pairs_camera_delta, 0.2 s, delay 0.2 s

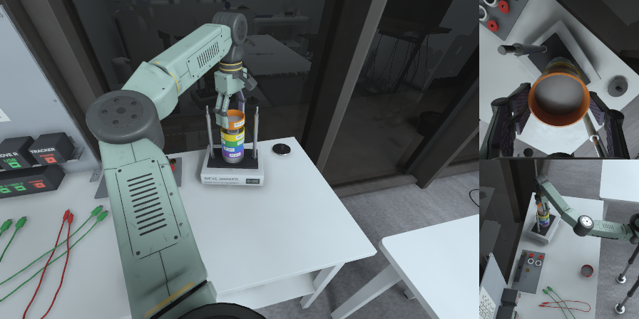R -24 -140 676, 0 75 66, 65 -51 57, 80. Base. Head -12 42. Camera 1355, 0 -74 -67

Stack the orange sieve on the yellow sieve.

position x=+0 y=-3 z=+5 rotation rx=+0.4 ry=-0.2 rz=+0.1 grip=-6 | base forward=+0 left=+0 turn_left=+0.0
